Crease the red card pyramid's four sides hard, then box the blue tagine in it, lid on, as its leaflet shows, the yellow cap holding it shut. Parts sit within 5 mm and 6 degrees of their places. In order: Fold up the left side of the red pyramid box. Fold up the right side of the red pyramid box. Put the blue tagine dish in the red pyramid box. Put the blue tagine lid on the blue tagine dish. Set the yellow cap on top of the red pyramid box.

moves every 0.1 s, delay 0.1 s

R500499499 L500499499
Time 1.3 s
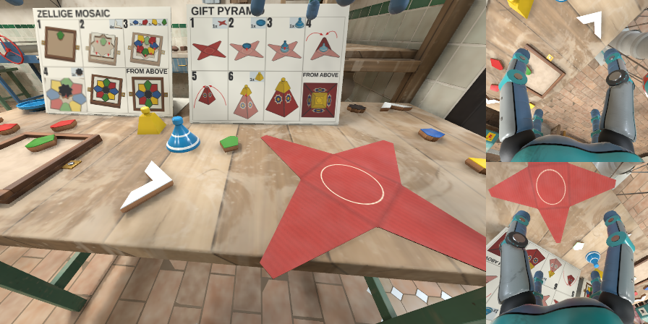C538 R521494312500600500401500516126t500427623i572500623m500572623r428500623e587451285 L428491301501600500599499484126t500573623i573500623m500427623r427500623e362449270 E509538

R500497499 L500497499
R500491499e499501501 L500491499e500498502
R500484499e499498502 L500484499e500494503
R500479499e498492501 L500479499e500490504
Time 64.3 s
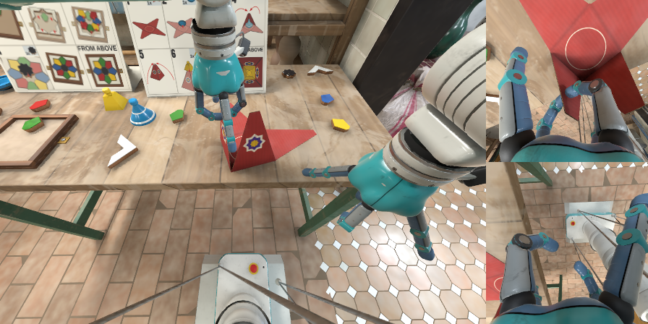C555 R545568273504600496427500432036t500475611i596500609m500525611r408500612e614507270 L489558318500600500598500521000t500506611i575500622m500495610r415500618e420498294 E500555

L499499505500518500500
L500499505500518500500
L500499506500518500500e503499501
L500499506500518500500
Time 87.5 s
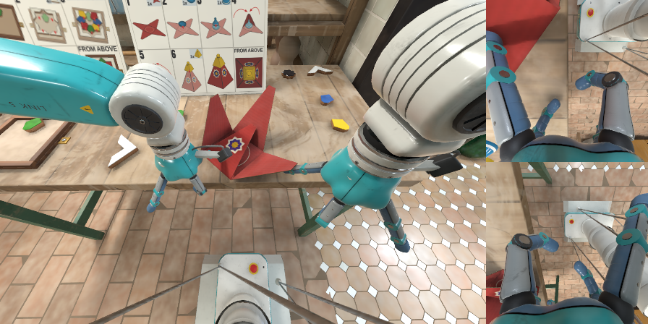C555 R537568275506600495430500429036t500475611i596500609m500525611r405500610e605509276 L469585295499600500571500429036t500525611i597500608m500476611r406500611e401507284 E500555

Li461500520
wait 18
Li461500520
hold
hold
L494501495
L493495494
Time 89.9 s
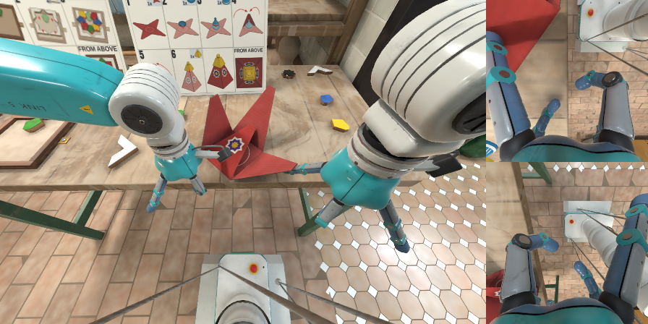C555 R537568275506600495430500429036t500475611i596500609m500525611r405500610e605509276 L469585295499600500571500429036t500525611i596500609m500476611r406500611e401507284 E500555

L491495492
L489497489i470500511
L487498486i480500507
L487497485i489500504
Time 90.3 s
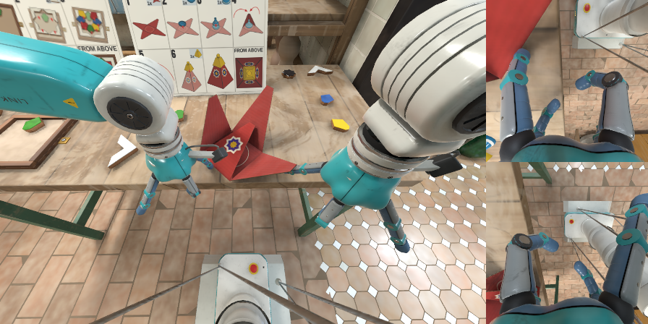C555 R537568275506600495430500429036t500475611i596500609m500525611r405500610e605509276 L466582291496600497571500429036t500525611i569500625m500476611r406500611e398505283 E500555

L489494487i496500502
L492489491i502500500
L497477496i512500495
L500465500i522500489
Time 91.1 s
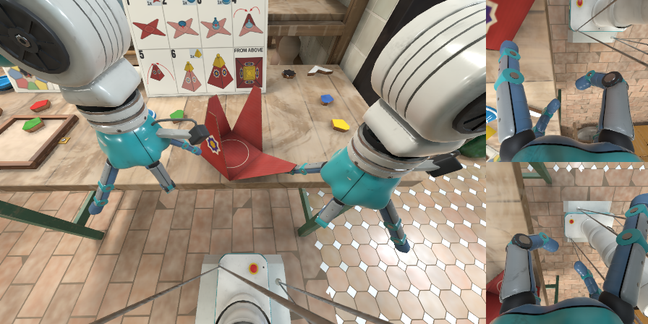C555 R537568275506600495430500429036t500475611i596500609m500525611r405500610e605509276 L461559287494600495571501429036t500525611i589500615m500476611r406500611e392492287 E500555

L502466501i506500495
L503479503499501500500i505500496
L504489503499503500500
L503494502500505500500
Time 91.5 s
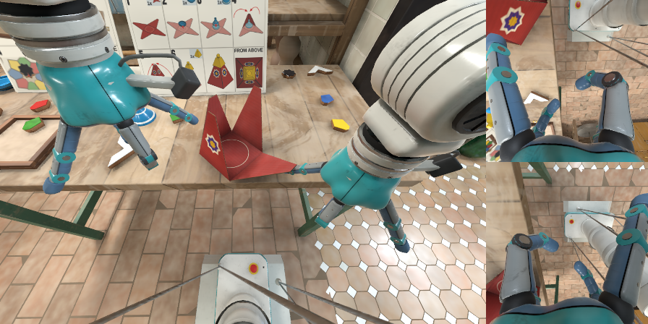C555 R537568275506600495430500429036t500475611i596500609m500525611r405500610e605509276 L462546288494600494570500428036t500525611i596500609m500476611r406500611e393487290 E500555

L502497501500507500500
L502498501500507500500
L503498503500507499500
L504497503500508499500
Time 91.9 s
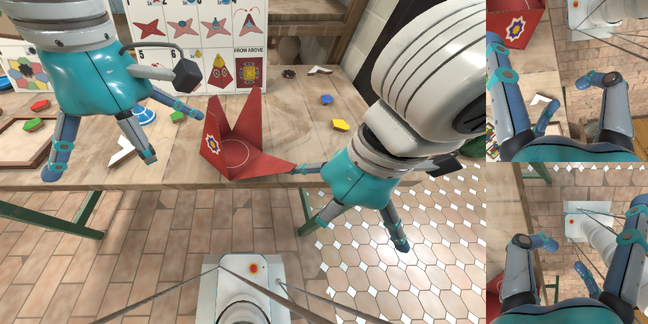C555 R537568275506600495430500429036t500475611i596500609m500525611r405500610e605509276 L463545289494600495562500422036t500525611i596500609m500476611r406500611e394486291 E500555

L504497504500509499500
L505498505500511500500
L507499506500514499500
L509499508500517499500
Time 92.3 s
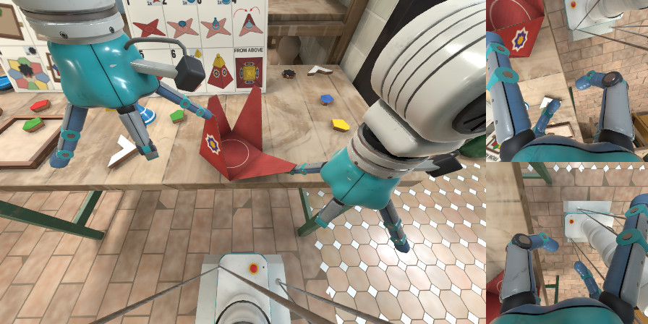C555 R537568275506600495430500429036t500475611i596500609m500525611r405500610e605509276 L465544291494600496549500413036t500525611i596500609m500476611r406500611e396484292 E500555

L509499509500518499500
L510498509500518499500
L510498509500519499500
L509498509500519499500
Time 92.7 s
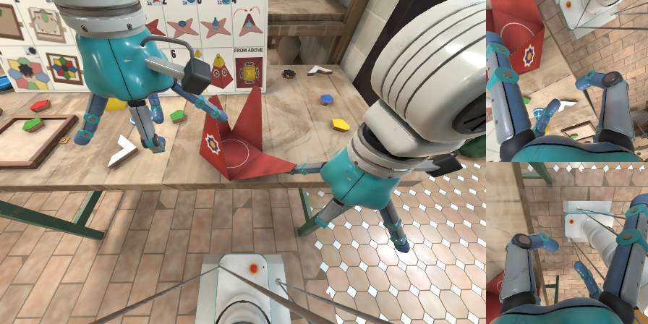C555 R537568275506600495430500429036t500475611i596500609m500525611r405500610e605509276 L470544295495600498523499403036t500525611i596500609m500476611r406500611e400482294 E500555

L509499509500518499500
L510499509500518499500
L510498509500518499500
L509498509500519499500
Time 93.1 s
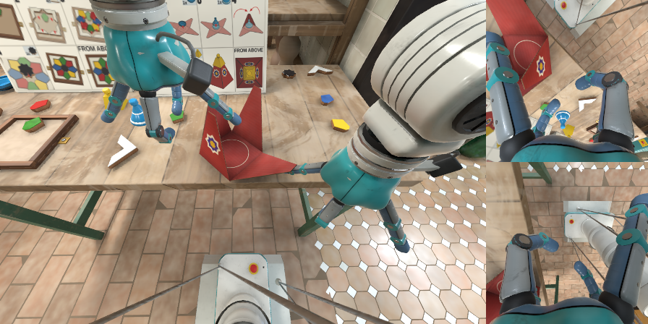C555 R537568275506600495430500429036t500475611i596500609m500525611r405500610e605509276 L474544300496600499495499400036t500525611i596500609m500476611r406500611e404481296 E500555

L509498509500519499500
L509498510500518499500
L510499509500518499500
L510499509499519498500
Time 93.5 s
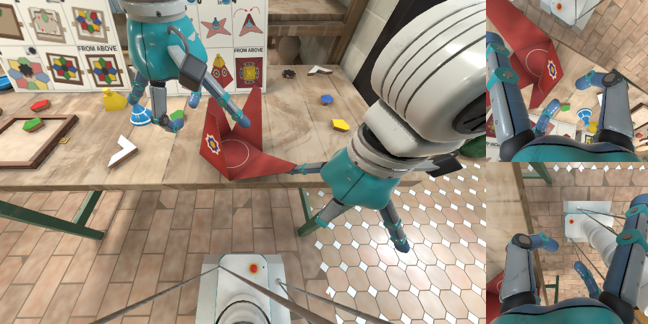C555 R537568275506600495430500429036t500475611i596500609m500525611r405500610e605509276 L478544304497600500467499406036t500525611i596500609m500476611r406500611e408479298 E500555

L509498509500519498500
L509498509500518499500
L509498508500516499500
L508498507500515499500
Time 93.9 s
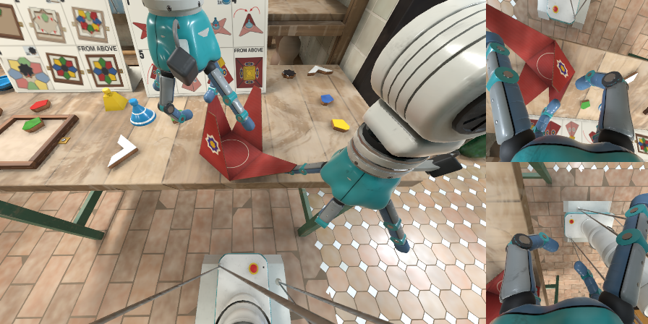C555 R537568275506600495430500429036t500475611i596500609m500525611r405500610e605509276 L482544308499600500442500419036t500525611i596500609m500476611r406500611e412478299 E500555

L505498506500512500500
L504499504500508500500
hold
hold
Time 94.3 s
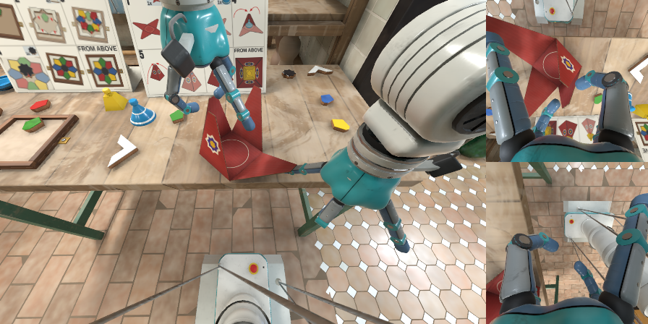C555 R537568275506600495430500429036t500475611i596500609m500525611r405500610e605509276 L485544311500600500430500429036t500525611i596500609m500476611r406500611e414477299 E500555

hold
L498506498
L497514497
L497521498
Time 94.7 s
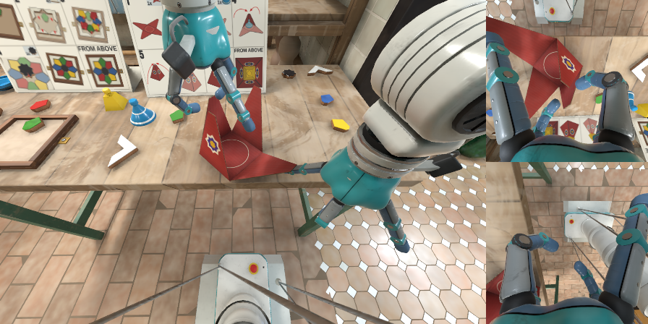C555 R537568275506600495430500429036t500475611i596500609m500525611r405500610e605509276 L484546310500600500430500429036t500525611i596500609m500476611r406500611e413479299 E500555

L499524499
L500522499
L500515499
L500507499
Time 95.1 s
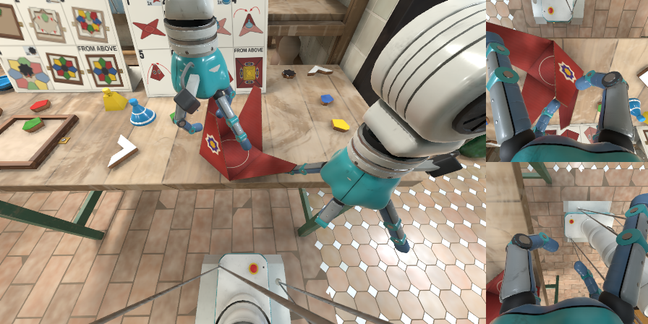C555 R537568275506600495430500429036t500475611i596500609m500525611r405500610e605509276 L484556310500600500430500429036t500525611i596500609m500476611r406500611e414484298 E500555

hold
hold
L496499496t500496500m500504500r498500498
L493498493t500495500m500505500
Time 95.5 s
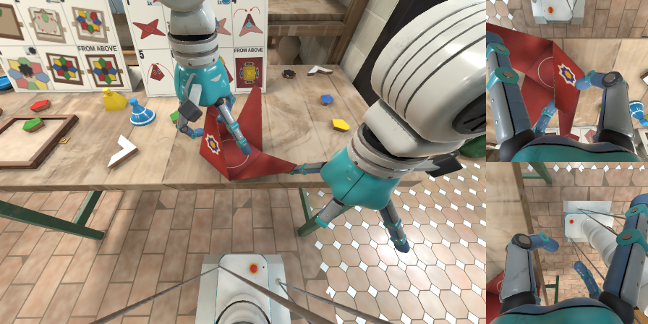C555 R537568275506600495430500429036t500475611i596500609m500525611r405500610e605509276 L484557310500600500430500429035t500525611i596500609m500476611r406500611e414485298 E500555

L492498491t500495500m500505500
L493498491t500496500m500505500
L494498493t500497500m500505500
L495499494t500497500m500505500
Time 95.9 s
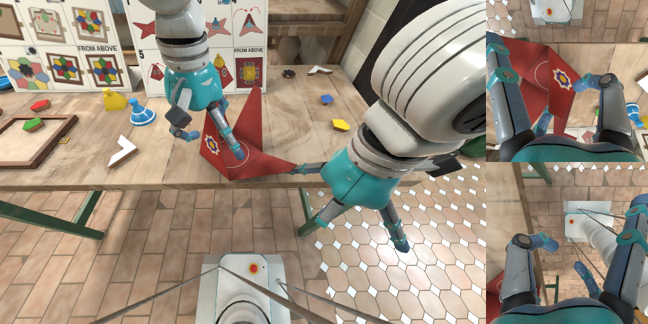C555 R537568275506600495430500429036t500475611i596500609m500525611r405500610e605509276 L480557307500600500430500429024t500519611i596500609m500481611r407500611e410484297 E500555

L495499494t500496500m500505500
L496499494t500496500m500505500
L496499495t500496500m500505500
L496500495t500495500m500505500
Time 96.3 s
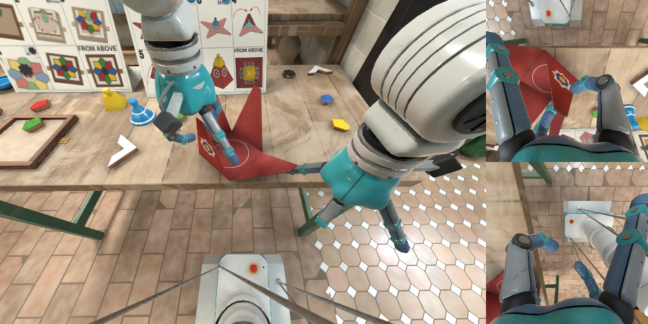C555 R537568275506600495430500429036t500475611i596500609m500525611r405500610e605509276 L479557305500600500430500429015t500515611i596500609m500486611r407500611e408484296 E500555

L496500496t500495500m500505500
Lt500495500m500506500
L499500498t500495500m500506500
Lt500495500m500505500
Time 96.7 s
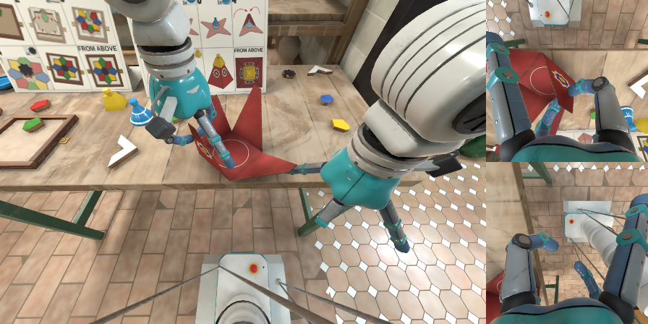C555 R537568275506600495430500429036t500475611i596500609m500525611r405500610e605509276 L477557303500600500430500429003t500509611i596500609m500493612r407500611e407485296 E500555

L500500499t500495500m500504499
L500501500t500497497m500505495
Lt500495494i497500503m500510491r501500500
L500502499t500493492i494500505m500513488r503500502
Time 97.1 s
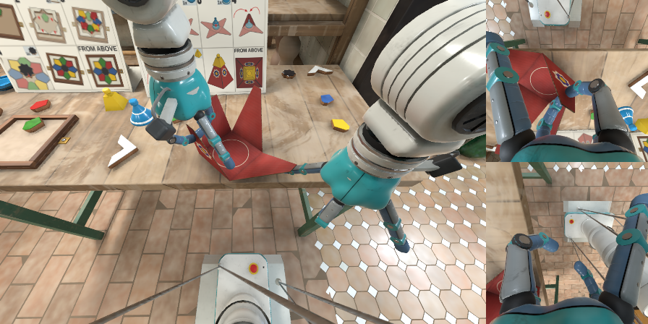C555 R537568275506600495430500429036t500475611i596500609m500525611r405500610e605509276 L477558303500600500430500429000t500506612i596500609m500495612r407500611e407485296 E500555

L500502499t500493494i494500505m500512490r505500504
Li494500504m500512491r504500503
L500501499i495500504
Li494500504r502500501
Li494500504
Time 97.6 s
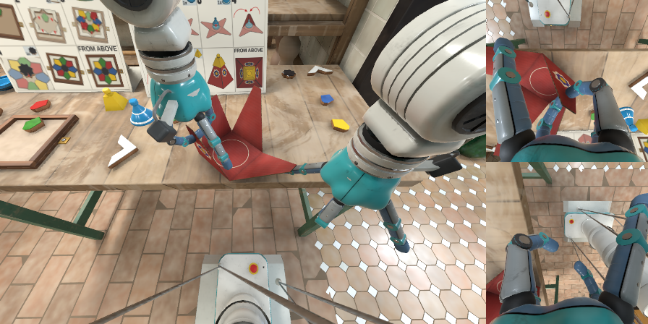C555 R537568275506600495430500429036t500475611i596500609m500525611r405500610e605509276 L477558303500600501430500429000t500506610i589500615m500495610r414500617e407485296 E500555

hold
R499498500 Li495500503r498500499
R495492503
R490485507
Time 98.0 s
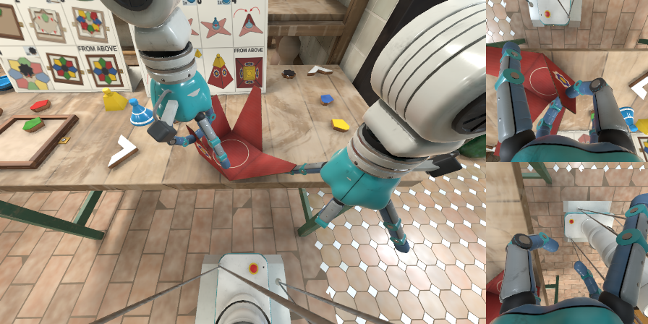C555 R537568275506600495430500429036t500475611i596500609m500525611r405500610e605509276 L477558303500600501430500429000t500506610i583500619m500495610r419500620e407485296 E500555

R485483511
R481483515
R480486517
R479490519
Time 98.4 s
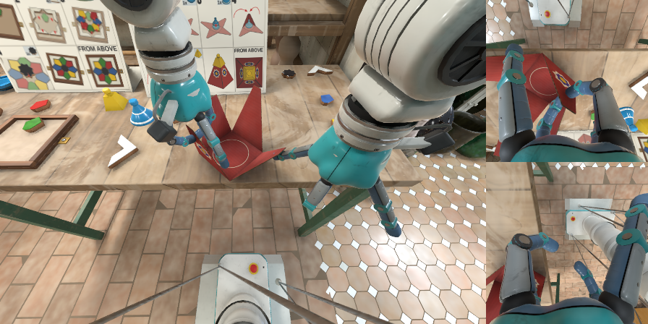C555 R530561281506600495430500429036t500475611i596500609m500525611r405500610e597506283 L477558303500600501430500429000t500506610i581500620m500495610r415500618e407485296 E500555

R478495520
R477499521
R478504520
R480510518r498500498
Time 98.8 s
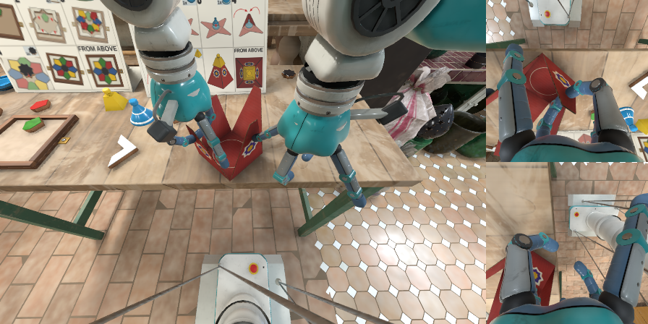C555 R520560290506600495430500429036t500475611i596500609m500525611r405500610e587505287 L477558303500600501430500429000t500506610i581500620m500495610r415500618e407485296 E500555

R483515515
R486519513
R490523509
R494527505r497500497
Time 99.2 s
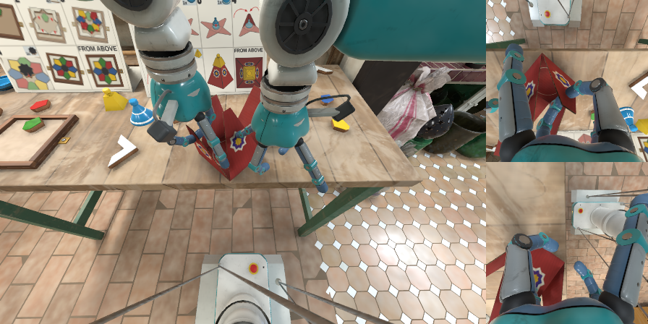C555 R513568297506600495430501429036t500475611i596500609m500525611r405500610e579508287 L477558303500600501430500429000t500506610i581500620m500495610r415500618e407485296 E500555

R498528501
R502526498
R506521493r497500497 Lt500492494i498500501m500511493
R509517491r497500497
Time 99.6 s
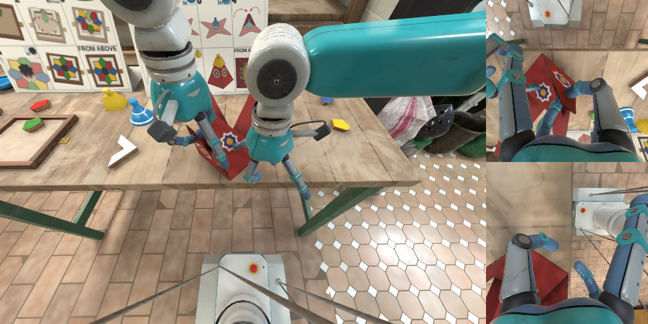C555 R513580297506600495430501429036t500475611i596500609m500525611r404500609e578513284 L477558303500600501430500429000t500506610i581500620m500495610r415500618e407485296 E500555

R509512492r497500497
R506509494r500500499
R503509496r500500499
R502508498r501500500
